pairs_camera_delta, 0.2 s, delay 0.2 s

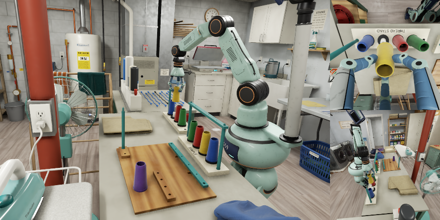R 78 -139 1474, -5 96 28, -24 26 -94, 34, tips 0 -26 146, 22 13 146, -21 12 147. Base. Camera 525, 5 -95 -29

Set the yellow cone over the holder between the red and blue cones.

position x=-1 y=+22 z=+14 rotation rx=+0.5 ry=+0.0 rz=+0.2 grip=-15 thumb thumb_x=+0 thumb_y=+11 thumb_z=-4 index index_x=-14 index_y=-6 index_z=-6 middle middle_x=+14 middle_y=-9 middle_z=-7
